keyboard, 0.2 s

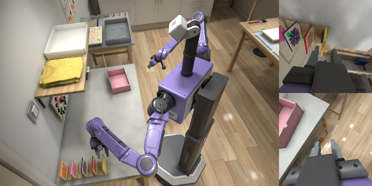R 34 1027 1232, -44 82 37, 64 0 77, 34. L -268 1019 452, 5 94 -34, 99 0 15, 40. Base. Camera 1150, -4 74 67, 100 6 0

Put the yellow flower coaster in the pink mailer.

L> a2 f6 s3
